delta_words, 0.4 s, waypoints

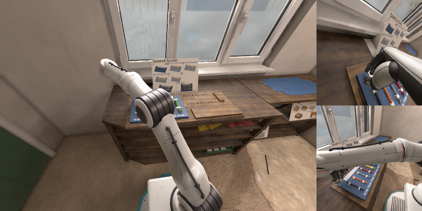R -191 493 670, 2 100 -1, 68 -1 73, 17, tips 22 47 177, 30 84 178, 5 87 177, -14 57 94, -31 56 84. Base. Head -7 42. Camera 577, 0 67 74, 100 0 0

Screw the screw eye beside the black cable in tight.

R left 2 up 1 near 4 ccw 37 tipleft 1t500500500i500500500m500500500r500500500l500500500 B500500500 E500500
